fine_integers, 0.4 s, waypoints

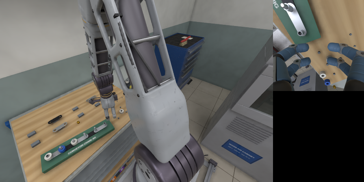R 634 -79 77, 1 1 -100, 87 -50 0, 38, tips 18 -27 131, 18 27 131, -18 27 130, -18 -26 131. Base. Camera 242 127 604, 51 -57 -65, -74 -67 0
63408,-7946,7718,-27177,-15706,-132,3832,1843,-2713,13061,1842,2718,13084,-1842,2715,13025,-1842,-2646,13059,0,0,0

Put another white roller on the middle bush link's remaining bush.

62875,-16880,5281,-28408,-13633,-9,3858,1843,-2764,13080,1842,2729,13075,-1842,2725,13016,-1842,-2674,13070,0,-2,-1
